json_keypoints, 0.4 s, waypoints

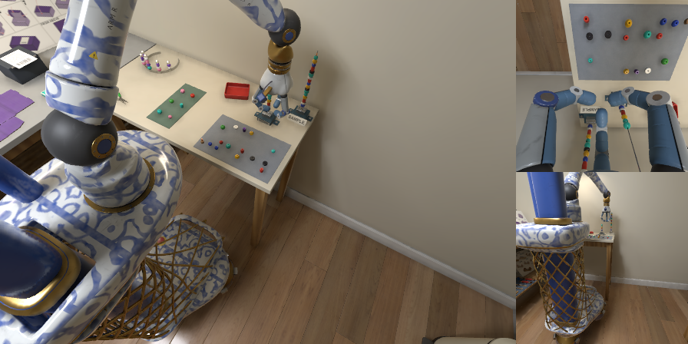R 484 -201 940, 0 0 -100, 50 86 0, 20, tips 0 -18 133, 16 9 132, -16 9 133. Base. Camera -61 -405 1479, 50 21 -84, 47 -88 6
{"arm": {"points": [483.3, -200.7, 1060.2, 473.7, -218.6, 940.2, 494.0, -183.7, 940.2], "thumb": [0.0, -18.2, 132.6], "index": [15.6, 9.3, 132.1], "middle": [-16.1, 8.9, 132.9]}, "base": [0.0, 0.0, 0.000]}

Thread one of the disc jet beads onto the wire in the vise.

{"arm": {"points": [395.7, -233.6, 925.3, 385.9, -251.7, 805.4, 406.1, -217.1, 805.2], "thumb": [0.0, -18.1, 132.6], "index": [15.6, 9.5, 132.0], "middle": [-16.3, 8.9, 133.0]}, "base": [-0.1, 0.0, 0.000]}
